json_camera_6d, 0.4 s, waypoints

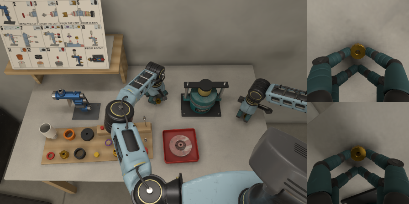R 426 59 1114, 5 49 87, -52 76 -40, 22, tips 18 -18 130, 19 20 131, -19 5 126, -19 -6 126. L 15 -21 1178, 4 49 87, -87 44 -21, 22, tips 19 19 130, 19 -19 131, -19 -6 126, -19 5 126. Base. Camera 1032, -4 -49 -87
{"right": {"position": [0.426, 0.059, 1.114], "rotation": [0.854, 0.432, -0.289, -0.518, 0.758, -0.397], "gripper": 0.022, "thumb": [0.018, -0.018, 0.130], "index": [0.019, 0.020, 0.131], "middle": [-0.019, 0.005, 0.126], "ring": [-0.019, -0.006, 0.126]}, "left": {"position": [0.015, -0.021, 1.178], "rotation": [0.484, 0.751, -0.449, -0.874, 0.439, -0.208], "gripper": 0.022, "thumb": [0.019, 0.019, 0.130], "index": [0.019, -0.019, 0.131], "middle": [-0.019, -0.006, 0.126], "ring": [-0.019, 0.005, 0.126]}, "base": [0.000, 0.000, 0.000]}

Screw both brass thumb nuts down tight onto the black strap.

{"right": {"position": [0.426, 0.048, 1.095], "rotation": [0.854, 0.432, -0.288, -0.518, 0.758, -0.398], "gripper": 0.008, "thumb": [0.018, 0.000, 0.123], "index": [0.019, -0.009, 0.117], "middle": [-0.019, -0.007, 0.120], "ring": [-0.019, 0.007, 0.120]}, "left": {"position": [0.015, -0.033, 1.157], "rotation": [0.484, 0.751, -0.449, -0.874, 0.439, -0.208], "gripper": 0.008, "thumb": [0.019, 0.000, 0.123], "index": [0.019, 0.010, 0.117], "middle": [-0.019, 0.007, 0.119], "ring": [-0.019, -0.008, 0.119]}, "base": [0.000, 0.000, 0.000]}
